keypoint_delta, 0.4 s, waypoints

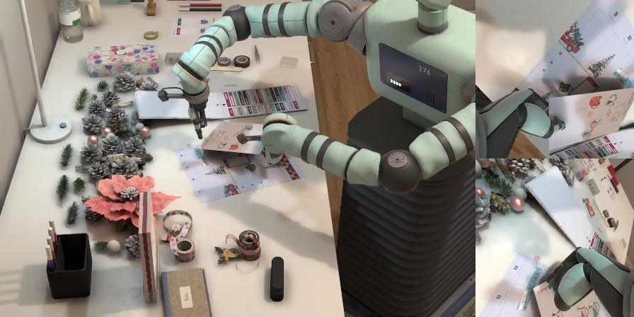R -91 1252 1591, 13 88 -46, 6 45 89, 0, tips 18 37 68, 14 42 105, 5 37 63. L 65 1233 1540, -29 26 92, -32 -93 16, 0, tips 13 -35 104, 18 -40 105, 3 -42 104. Camera 1300, 0 64 77, 100 0 0

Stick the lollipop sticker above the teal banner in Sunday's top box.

R524490495421513529445510520t500500500i500499500m500500500 L536471469457497481457498483t506465476i496526483m501511494
